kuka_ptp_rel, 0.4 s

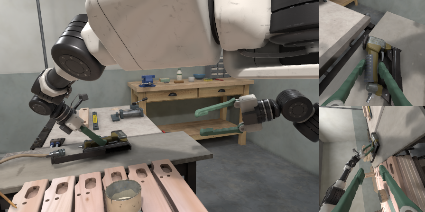R joints 57 10 -83 124 35 -53 -87, 447 170 150, 64 72 -26, -9 -26 -96, 46. L joints -65 144 47 33 -13 69 -123, 755 431 37, 16 -66 -74, -98 -21 -3, 39. Torso joints 423. Camera -81 570 350, 88 -42 -22, -44 -90 -3

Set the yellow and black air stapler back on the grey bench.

R: PTP_REL {A1 0.09, A2 -0.02, A3 0.08, A4 -0.14, A5 -0.24, A6 -0.03, A7 0.28}
L: PTP_REL {A1 -0.98, A2 0.72, A3 -0.15, A4 -1.20, A5 0.48, A6 0.00, A7 0.28}
L: GRIP(50.0)
